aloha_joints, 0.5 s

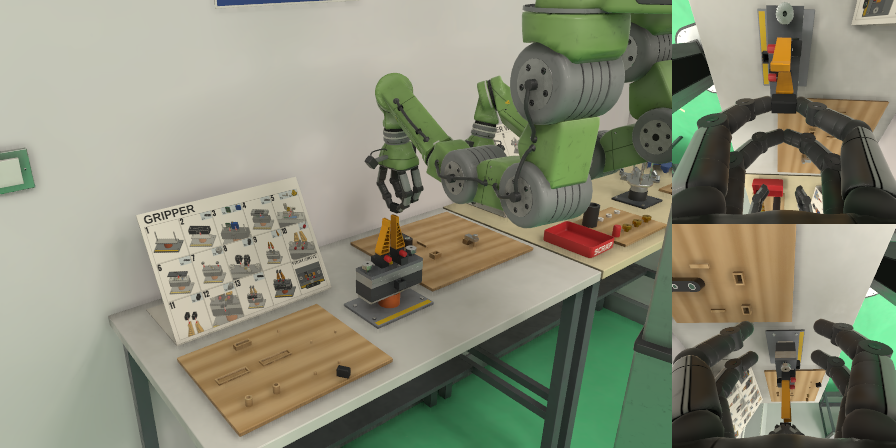R joints 20 -34 85 61 138 146 -57, 433 -256 229, 7 25 -97, -96 26 0, 60, tips 19 -38 146, 18 38 147, -18 38 146, -18 -38 146. L joints -27 4 66 44 123 151 -49, 495 -42 261, -5 -8 -100, 96 -28 -2, 18, tips 19 16 145, 18 -17 145, -18 -5 141, -18 5 141. Torso joints 826. Base. Camera -190 1054 762, 57 -72 -40, -78 -62 -2
[-0.475, 0.075, 1.149, 0.763, 2.151, 2.634, -0.855, 0.14, 0.019, 0.016, 0.145, 0.018, -0.017, 0.145, -0.018, -0.005, 0.141, -0.018, 0.005, 0.141, 0.348, -0.602, 1.478, 1.073, 2.403, 2.550, -0.999, 0.48, 0.019, -0.038, 0.146, 0.018, 0.038, 0.147, -0.018, 0.038, 0.146, -0.018, -0.038, 0.146, 0.826, 0.000, 0.000, 0.000]

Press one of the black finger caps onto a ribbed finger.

[-0.476, 0.056, 1.132, 0.776, 2.205, 2.563, -0.800, 0.02, 0.019, -0.013, 0.130, 0.018, 0.024, 0.120, -0.018, 0.022, 0.124, -0.018, -0.022, 0.124, 0.348, -0.602, 1.479, 1.073, 2.402, 2.551, -1.000, 0.48, 0.019, -0.038, 0.146, 0.018, 0.038, 0.147, -0.018, 0.037, 0.146, -0.018, -0.038, 0.146, 0.826, 0.000, 0.000, 0.000]
